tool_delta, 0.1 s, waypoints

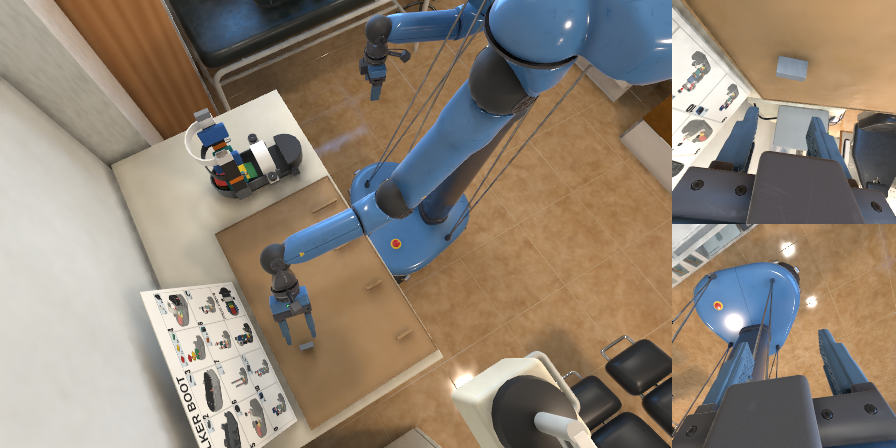R 107 1018 840, 0 100 0, -18 0 98, 72. L -102 1024 67, 22 65 -73, 96 0 29, 54. Base. Camera 1121, -1 94 34, 100 1 0

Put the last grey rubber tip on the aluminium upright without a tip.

R501500500500500500500 L501502529500500500500 B500500500
